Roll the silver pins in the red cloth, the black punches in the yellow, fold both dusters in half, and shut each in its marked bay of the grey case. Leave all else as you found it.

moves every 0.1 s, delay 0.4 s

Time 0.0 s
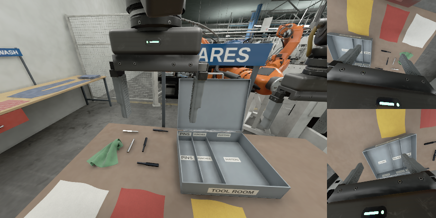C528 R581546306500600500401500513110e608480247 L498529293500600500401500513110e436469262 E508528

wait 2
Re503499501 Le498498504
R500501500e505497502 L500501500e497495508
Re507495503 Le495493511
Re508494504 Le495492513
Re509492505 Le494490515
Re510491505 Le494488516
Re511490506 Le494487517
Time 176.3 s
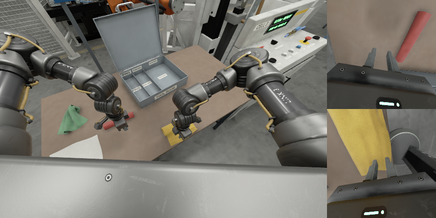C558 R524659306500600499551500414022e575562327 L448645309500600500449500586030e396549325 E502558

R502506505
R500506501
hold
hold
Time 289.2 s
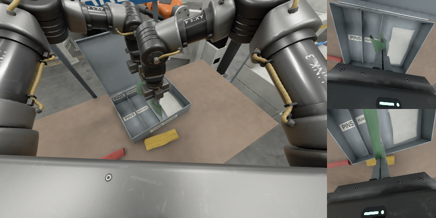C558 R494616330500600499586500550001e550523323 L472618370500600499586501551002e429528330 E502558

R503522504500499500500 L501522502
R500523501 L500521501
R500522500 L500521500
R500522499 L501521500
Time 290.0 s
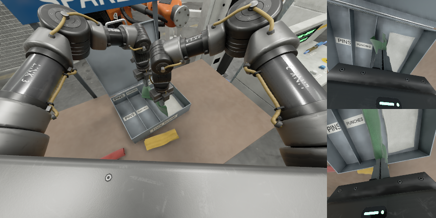C558 R499633336501600499583500555001e552535326 L474635375500600500584500555002e436541333 E502558

R512521507502500498500 L513519508502500497500
R513520508502500498500 L514518508502500497500
R515519509502500497500 L514517509502500497500
R515518510502500497500 L514517509502500497500
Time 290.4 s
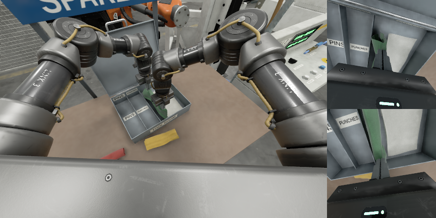C558 R501643338502600500583498555001e551541327 L477644376502600502583497555002e438548333 E502558

R515518510503500497500e499508500 L514517510503500497500
R515517510503500497500 L515517510503500497500
R516516510503500496500 L515516510503500497500
R517516510503500496500 L516515510503500496500
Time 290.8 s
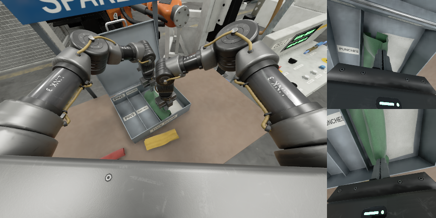C558 R507651341506600503583494555001e552547327 L482652380507600504583493555002e444555333 E502558

R517516511503499496500e501515501 L517514511503500495500
R517515512503500495500e503520500 L517514512503500495500
R518514512503500495500e505521500 L518513512504499495500
R518512512503500495500e506517499 L517512511504499496500
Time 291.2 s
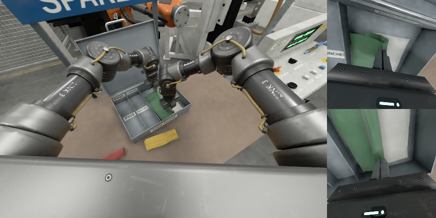C558 R514658346511599507583487554001e552551327 L489659384511599507583487554002e451563331 E502558

R513507507e504511500 L510507507
Re502505500 L504502503501500499500
R500500500501500499500
hold
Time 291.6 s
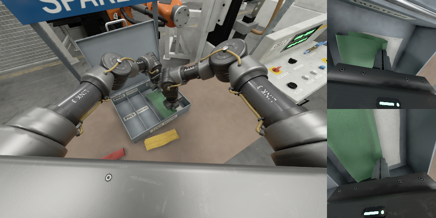C558 R521664351518598511582479554001e554559327 L496664389518598512581479554002e459570328 E502558

hold
hold
hold
L501499500
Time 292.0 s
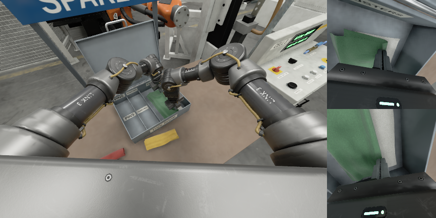C558 R522665352519597512581477554001e554560327 L497665390519597513581477554002e460572328 E502558

hold
hold
hold
R502500503501500499500 L503500503501501498500
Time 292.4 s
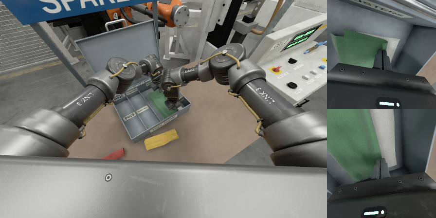C558 R522665352519597512581477554001e554560327 L497665390519597513581478554002e460572328 E502558

R505500505502500498500 L505501505502501497500
R506500506503500497500 L505501506502500497500
R506500507503500497500e500503499 L505500507502500496500
R506500507502499497500e498507500 L506500507502500496500
R506500506502500497500e498507500 L505501506502500497500
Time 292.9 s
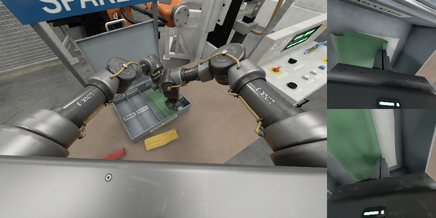C558 R523665352520597513581476553001e553560327 L498665391520597513581476553002e460572327 E502558

R503500504502500498500e500503499 L504501504
Re500502500 L501500502501500499500e499499500
R501500500
hold
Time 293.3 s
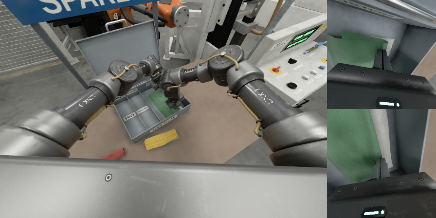C558 R525665355524596516580471553001e553562327 L500665393525596516580470552002e461574327 E502558

L500499500
hold
R500500500500500500510 L500500500500500500510
R500500500500500499509 L500500499500499500508
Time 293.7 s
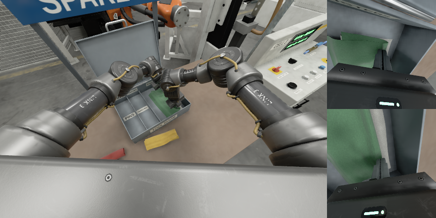C558 R526665356525595517579469552001e553563327 L501666394526595517580469552002e461575327 E502558

R500500500499500499519 L500499499500499500518
hold
R501500500 L500499501
R503500501501500499500 L503500501
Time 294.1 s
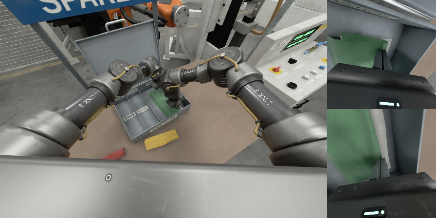C558 R526665356525595517579469552009e553563327 L501666394526595517580469552002e461574327 E502558

R505499502 L505500502
R506499503501500498500 L506500503501500498500
R507500504502500498500 L507499504502500497500
R507500505502500497500 L506499505502500497500
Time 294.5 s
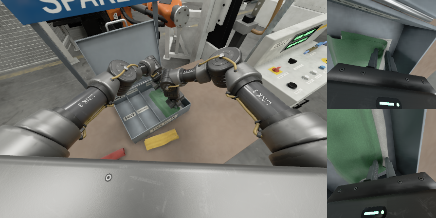C558 R526665356526595517579469553020e553563327 L501665394526595517579469553020e462574326 E502558

R507498505 L507498505
R505494503 L506495504501500499500
R504490502 L504490502
R500483500 L500483501500500501500
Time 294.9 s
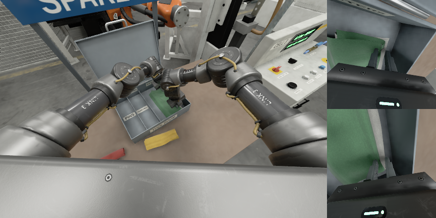C558 R529665358528594519578466552020e553563327 L503665396529594519578466552020e464576325 E502558

R497476499499500501500 L498476499499500502503
R494470496498500503500 L494469496497500503500
R491466494496500506506 L491465494496500505506
R488465491495500507500 L488464490495500507500
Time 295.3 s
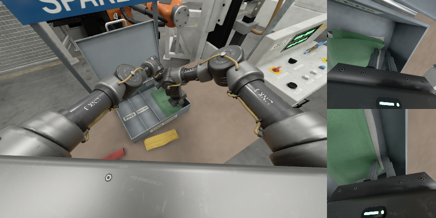C558 R530662359530593519578465552020e554559327 L505662397530594520578465552020e464574326 E502558

R484464489495500507507e508468500 L484464488495500508504
R480467487495500508500e501464498 L480466486494500508500
R479471486495500507500e499468497 L478471486494500507500
R486482491496500504500 L486482490496500505500
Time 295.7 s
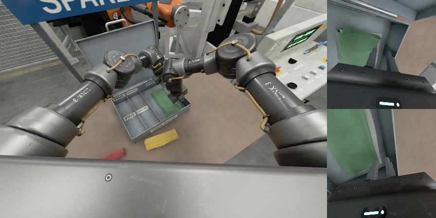C558 R528649357524596516580471553026e559549328 L503649395524596516580471553026e460561330 E502558

R495494497 L495494496
hold
hold
hold
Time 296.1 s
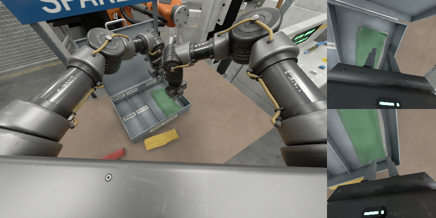C558 R520636352514598510582483554030e560537328 L495636390514599509582483555030e455549332 E502558

hold
R499499499 L498499499
R499500499 L498500499
hold
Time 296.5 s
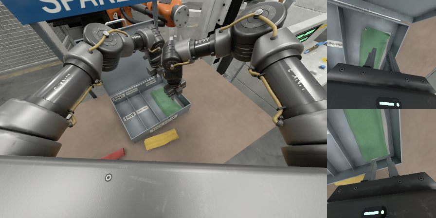C558 R519636351514599508582484555030e559537327 L494636390513599508582485555030e455549331 E502558

hold
hold
R508497498500508502500 L498499486499495500504
R516495497500515503500 L497498473498489501508
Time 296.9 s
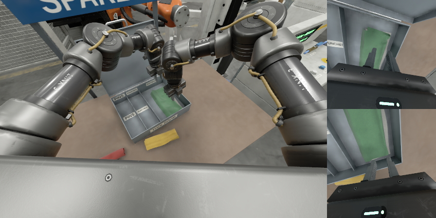C558 R519636351514599509582484555030e559537327 L494636390513599508582485555030e455549332 E502558

R520494497499519504500 L496496468498487502500
R519495497499518504500 L496497468497487502508
R519495497499518504500 L496498467497486502500
R519495497500518503500 L496499467497486502504
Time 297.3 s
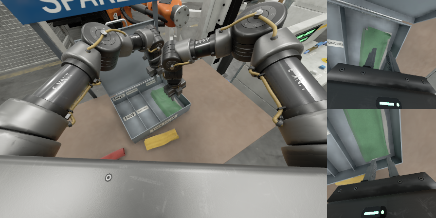C558 R521635351513599508586485548030e564537327 L493636386512599508579486559030e448547332 E502558

R519494497500518503500e523493497 L495499468497487502500e486497499
R519494497499519503500e522489495 L495498467497487502504e489493501
R519494497499519504500e524491495 L496498467496487502500e492491499
R519494497499518504500 L496498467496486502503e496488499
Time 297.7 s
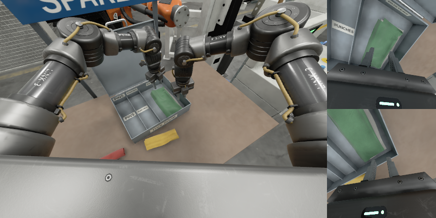C558 R529633350509600504597491524030e575537327 L492634372508599507566490574046e439546333 E502558

R519494497499518504500 L497498468497486502500
R519494497499518503500 L498499468497487502505e498493499
R518494497500518502500 L499500468497487502500
R517493497500518502500 L500501467498487501505e499496500
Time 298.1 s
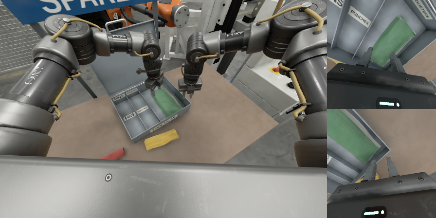C558 R537630349504600501600496497030e586534325 L490634359504600504551495586053e435542333 E502558

R517493496500519501500 L502502467499486500500e500499500
R517494496500519500500 L504502468499486500505e503501500
R517494496499518500500 L505503468499486500500e508497499
R517492496499518500500 L506503469499486500505e511494499
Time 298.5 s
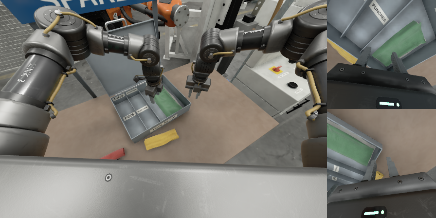C558 R545627347500600500596500471030e596533322 L489633345501600501533499594063e434540333 E502558

R517493495500518500500e515492492 L506504468499486500500
R517493495500519500500e514486491 L506503468500486500506
R517493495500519500500e513489491 L506504468500486500500
R516493495500518500500 L506504468499487500504
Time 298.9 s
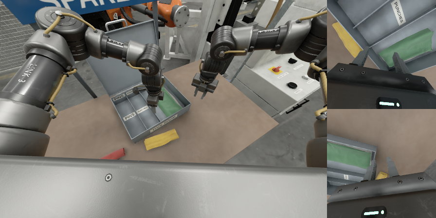C558 R552625346499600500584500446030e603533319 L491634332500600501513499599073e436539333 E502558

R517493496500518500500 L506506469499487500500
R517493496499519500500 L507507470500487500504
R517493496499519500500 L507510470500487500500
R517493495500518500500 L507513471500488500500e523509498
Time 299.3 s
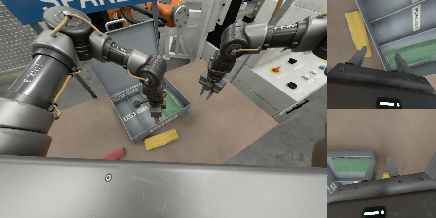C558 R559622344500600500566501425030e609529315 L493636319501600501493500600083e441541333 E502558

R517493495500518500500e511491490 L507519473499490500500e525512496
R515493496500517500500e509486490 L507521477499492500500
R509495497500511500500e506491493 L505515486500495500500
R503498499e501498498
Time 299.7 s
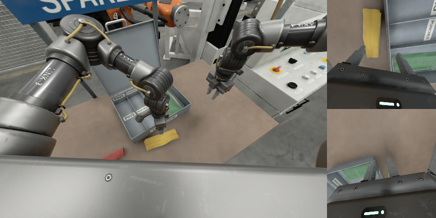C558 R566619342499600500544500410030e616528311 L496640306501600500474500597087e449546332 E502558

Re499499500
hold
hold
hold
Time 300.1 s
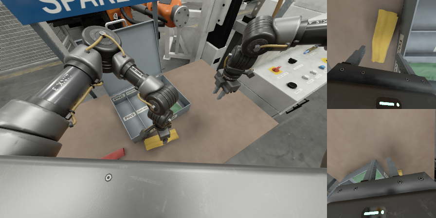C558 R571617341499600501525501403030e618525308 L498647298500600500464500593087e455551331 E502558

hold
hold
R500500501 L500500501
hold
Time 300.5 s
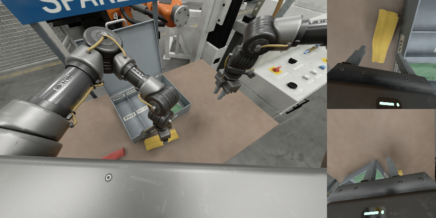C558 R572617341499600500525500403030e618525308 L499647298501600500465500593087e455551331 E502558

L501500500
hold
hold
L499514499
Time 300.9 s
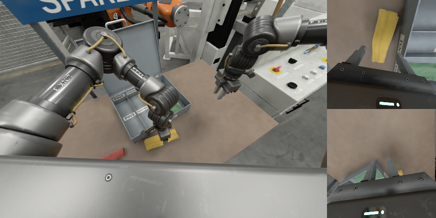C558 R572617341499600500525500403030e618525308 L499647298500600500465500594087e455551331 E502558

L499528499500500501500
L499533499
L500530500
L500527500
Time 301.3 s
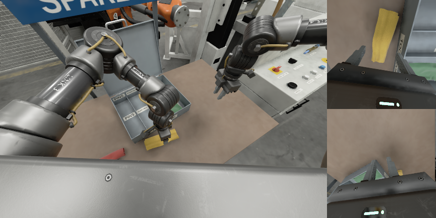C558 R572617341499600500525501403030e618525308 L499649298500600500465500594087e455553331 E502558

L500523500
L499518500
L499514499
L500509500
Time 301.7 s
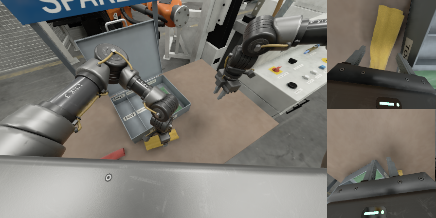C558 R572617341499600500525500403030e618525308 L499662298499600500465500594087e456564330 E502558

L501506500
hold
hold
hold
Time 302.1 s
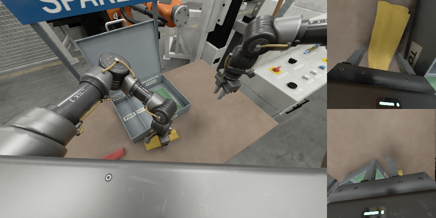C558 R572617341499600500525500403030e618525308 L499668298500600500465500593087e456570329 E502558

L499500500499499499497
hold
hold
L500500499500500500497
hold
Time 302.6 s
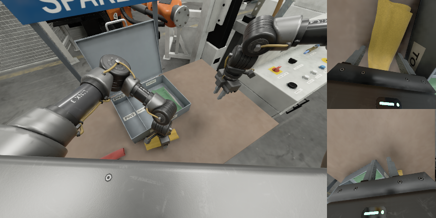C558 R572617341499600500525501403030e618525308 L499669298500600500464500593087e455570329 E502558

L501500500500500500497
L500500500
L500500500500500500497
hold
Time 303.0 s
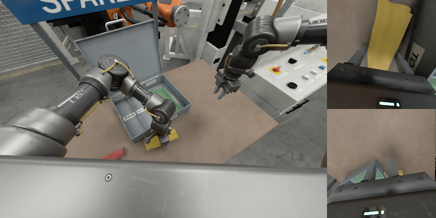C558 R572617341499600500525500403030e618525308 L499669298500600499464501593081e455570329 E502558

L500500500500500500497
hold
L500500500500500500497
hold
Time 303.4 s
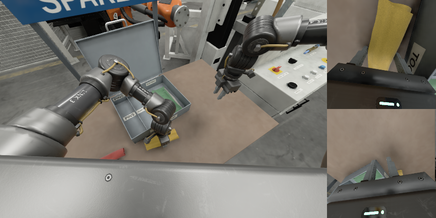C558 R572617341499600500525500403030e618525308 L499669298500600499464501593075e455570329 E502558

L500499499500500500497
hold
L500500500500500500497
hold
